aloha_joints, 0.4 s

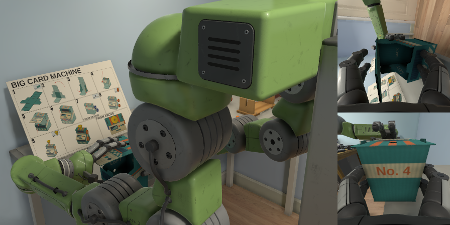R joints 14 13 46 16 130 -129 31, 555 -62 879, 0 100 -4, 100 0 0, 105, tips 18 -61 148, 18 60 147, -18 60 147, -18 -59 147. L joints 7 -4 72 20 115 -121 -52, 535 14 911, -2 -96 -27, 0 27 -96, 117, tips 19 67 147, 18 -66 147, -18 -66 147, -18 67 147. Torso joints 635. Base. Camera -232 519 1426, 67 -64 -37, -70 -72 -3
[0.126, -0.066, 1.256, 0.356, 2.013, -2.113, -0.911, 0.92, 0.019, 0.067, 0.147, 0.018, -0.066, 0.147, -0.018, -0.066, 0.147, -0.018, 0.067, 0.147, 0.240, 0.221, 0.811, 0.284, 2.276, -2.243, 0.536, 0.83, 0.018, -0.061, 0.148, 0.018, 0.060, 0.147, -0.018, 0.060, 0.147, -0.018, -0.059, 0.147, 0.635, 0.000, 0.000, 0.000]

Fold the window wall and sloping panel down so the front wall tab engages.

[0.107, -0.079, 1.271, 0.380, 1.941, -2.095, -0.904, 0.72, 0.019, 0.055, 0.147, 0.018, -0.049, 0.146, -0.018, -0.048, 0.147, -0.018, 0.048, 0.146, 0.239, 0.221, 0.812, 0.285, 2.275, -2.242, 0.535, 0.72, 0.018, -0.052, 0.150, 0.018, 0.040, 0.149, -0.018, 0.040, 0.149, -0.018, -0.038, 0.148, 0.635, 0.000, 0.000, 0.000]
